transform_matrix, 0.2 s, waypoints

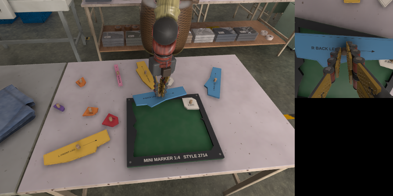R 726 -81 892, -1 0 -100, -34 94 0, 11. Base. Camera 1204 -140 1401, -65 1 -76, 0 100 1
matrix: -0.939 -0.344 -0.006 0.726 -0.344 0.939 0.000 -0.081 0.005 0.001 -1.000 0.892; gripper: 0.011
base: 0.000 0.000 0.000

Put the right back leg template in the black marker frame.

matrix: -0.974 -0.228 -0.005 0.738 -0.228 0.974 -0.003 -0.090 0.005 -0.002 -1.000 0.877; gripper: 0.000
